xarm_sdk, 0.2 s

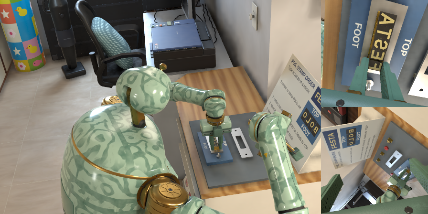R 504 -161 322, 53 53 -66, -68 -21 -71, 110. L 480 188 51, 0 0 -100, 97 -25 0, 20. Camera -98 -987 1096, 25 80 -54, 93 -36 -10
right.set_servo_cartesian([503.7, -161.4, 322.0, -133.1, 14.5, -58.0])
right.set_gripper_position(850)
left.set_servo_cartesian([479.7, 188.3, 51.1, 179.9, -0.2, 75.4])
left.set_gripper_position(155)

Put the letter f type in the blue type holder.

right.set_servo_cartesian([503.8, -161.5, 321.9, -133.1, 14.5, -58.0])
left.set_servo_cartesian([479.7, 189.0, 50.3, 179.8, -0.2, 75.4])
left.set_gripper_position(3)
